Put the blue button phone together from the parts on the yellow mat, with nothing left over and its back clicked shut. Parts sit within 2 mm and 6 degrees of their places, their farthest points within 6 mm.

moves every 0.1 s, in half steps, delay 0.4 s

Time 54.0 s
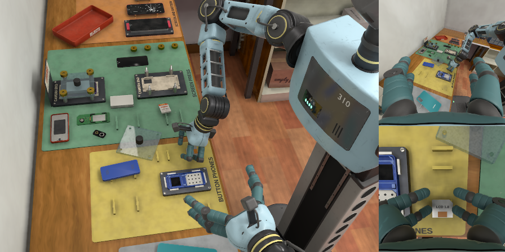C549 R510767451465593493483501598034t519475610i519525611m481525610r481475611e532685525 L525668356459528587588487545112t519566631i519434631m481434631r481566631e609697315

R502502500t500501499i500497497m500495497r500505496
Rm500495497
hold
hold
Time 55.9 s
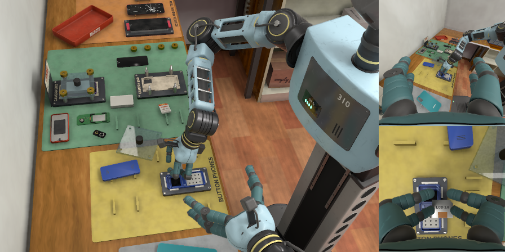C549 R500759428466594495484499599018t519481608i519515607m481523609r481479609e524695509 L525668355459528587588487545112t519566631i519434631m481434631r481566631e609697315

hold
hold
hold
hold
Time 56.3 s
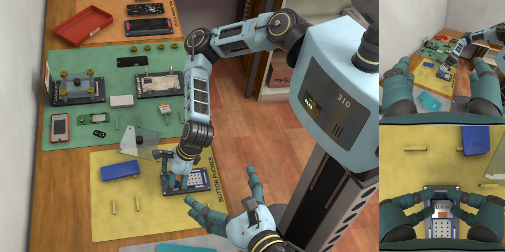C549 R498762423465594495484499599018t519481608i519515607m481523609r481479609e522699501 L525668355459528587588487545112t519566631i519434631m481434631r481566631e609697315

hold
R502504500498500502500
R502510500496502501500
R502512500496502501500
R502510502
R502508502498500502500
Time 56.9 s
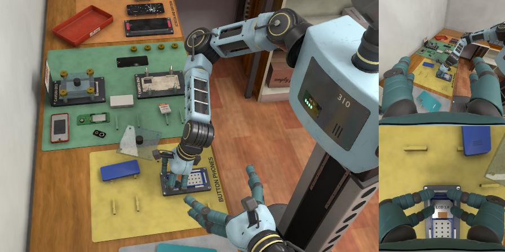C549 R498763423465593494484500599018t519481608i519515607m481523609r481479609e522699501 L525668355459528587588487545112t519566631i519434631m481434631r481566631e609697315

R502506500
R502504500
hold
Rt500499500i500502501m500496498r500503498
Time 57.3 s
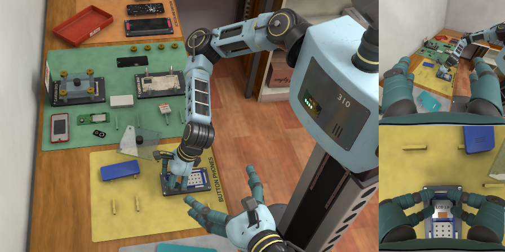C549 R498765423464593492485502599018t519481608i519515607m481523609r481479609e523700502 L525668356459528587588487545112t519566631i519434631m481434631r481566631e609697315

Rt500497501i500506502m500499499r500500499
Rt500495501i500508502m500501500r500497500
hold
Rr500497500
Rm500502500r500497500
